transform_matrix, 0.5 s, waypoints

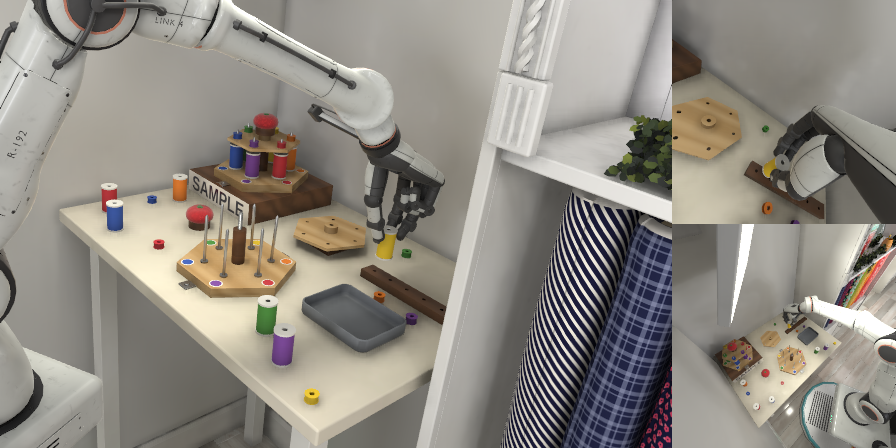R 643 -358 108, 1 -1 -100, 90 -43 2, 22, tips 22 42 176, 34 84 178, 9 86 178, -14 58 83, -31 58 75. Camera -412 -619 587, 86 30 -41, 37 -92 12
matrix: 0.427 0.904 0.012 0.643 0.904 -0.427 -0.013 -0.358 -0.007 0.017 -1.000 0.108; gripper: 0.022; thumb: 0.022 0.042 0.176; index: 0.034 0.084 0.178; middle: 0.009 0.086 0.178; ring: -0.014 0.058 0.083; little: -0.031 0.058 0.075

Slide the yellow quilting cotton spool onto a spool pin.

matrix: 0.424 0.905 0.004 0.620 0.905 -0.424 -0.007 -0.247 -0.004 0.006 -1.000 0.153; gripper: 0.007; thumb: 0.023 0.057 0.172; index: 0.033 0.077 0.176; middle: 0.009 0.078 0.175; ring: -0.015 0.060 0.080; little: -0.031 0.059 0.072
